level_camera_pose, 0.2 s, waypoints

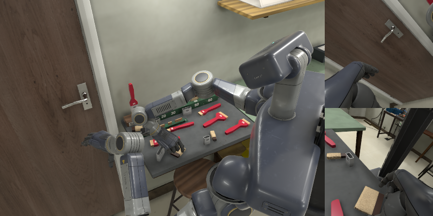R -9 919 917, 19 95 26, 80 0 -60, 46, tips 15 5 124, 15 88 125, 6 44 74, -10 40 66, -21 39 59. L -275 730 719, -37 92 13, 63 35 -70, 96, tips 15 12 123, 21 -106 124, 4 -106 125, -13 -107 122, -28 -104 102. Base. Camera 959, -4 60 80, 100 7 0
R498730479519595526580500440046t500500500i500500500m500500500r500500500l500500500 L431682430463592513563535430096t500500500i500500500m500500500r500500500l500500500 B500500500

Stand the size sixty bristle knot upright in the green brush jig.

R498733479519595526580500440046
